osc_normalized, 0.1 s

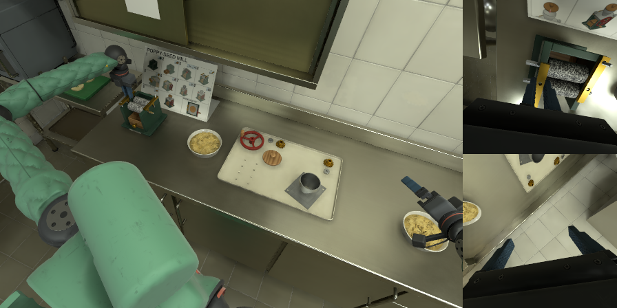R 604 -491 415, 80 34 -50, -6 87 49, 110. L 665 720 165, 0 0 -100, 14 -99 0, 15. Base. Camera 35 -197 999, 55 28 -79, 51 -86 5

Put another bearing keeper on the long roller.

[0.000, 0.000, 0.000, 0.000, 0.000, 0.000, -1.00, -0.003, -0.003, -0.014, 0.000, 0.000, 0.000, 1.00, 0.000, 0.000, 0.000]
